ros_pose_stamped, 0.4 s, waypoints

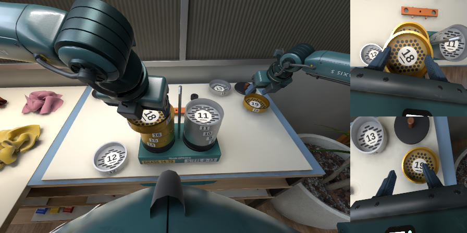R 592 -355 100, 44 0 -90, -1 -100 0, 60. L 364 51 231, 44 -10 -89, -19 -98 1, 78. Base. Head -2 47. Camera 109 -3 480, 68 -2 -73, -3 -100 0
right_pose: {position: {x: 0.5919, y: -0.3550, z: 0.1003}, orientation: {x: -0.975, y: 0.003, z: -0.224, w: 0.000}}
right_gripper: {position: 0.0603}
left_pose: {position: {x: 0.3644, y: 0.0515, z: 0.2313}, orientation: {x: 0.969, y: -0.093, z: 0.228, w: 0.027}}
left_gripper: {position: 0.0777}
base: {forward: 0.0000, left: 0.0000, turn_left: 0.000}
head: {pan: -0.035, tilt: 0.819}

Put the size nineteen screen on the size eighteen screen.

right_pose: {position: {x: 0.6016, y: -0.3865, z: 0.0881}, orientation: {x: -0.974, y: 0.001, z: -0.226, w: 0.000}}
left_pose: {position: {x: 0.3643, y: 0.0517, z: 0.2317}, orientation: {x: 0.969, y: -0.093, z: 0.228, w: 0.028}}
left_gripper: {position: 0.0807}
base: {forward: -0.0002, left: 0.0000, turn_left: 0.000}
head: {pan: -0.034, tilt: 0.819}
